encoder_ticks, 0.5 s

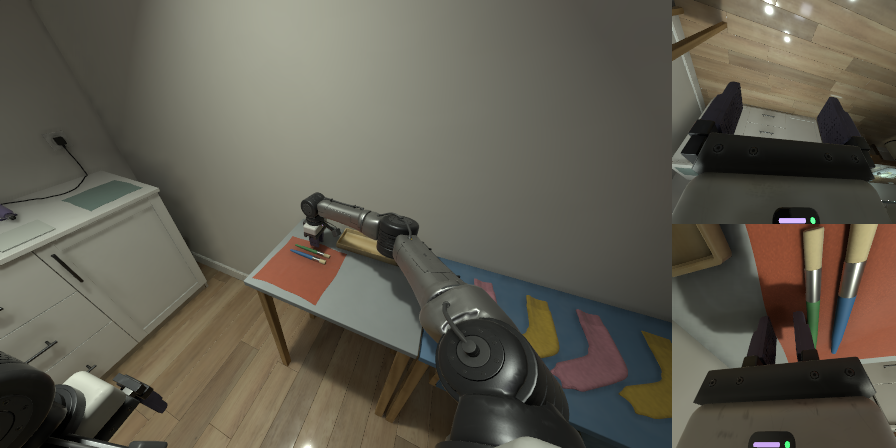R joints 47 67 -45 55 75 -85 -10, 474 -697 833, 0 0 -100, 12 99 0, 25. L joints 100 12 -83 99 101 -97 88, 447 -37 1079, 0 0 -100, 0 100 0, 94. Torso joints 443. Base. Camera 187 -82 1445, 25 -75 -61, -95 -32 0
2580,2812,1540,2677,2901,1080,1930,25,3181,2189,1101,3179,3194,944,3053,94,443,0,0,2048

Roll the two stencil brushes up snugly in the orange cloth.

2577,2787,1539,2616,2890,1106,1891,25,3181,2189,1101,3179,3194,943,3053,94,443,0,0,2048
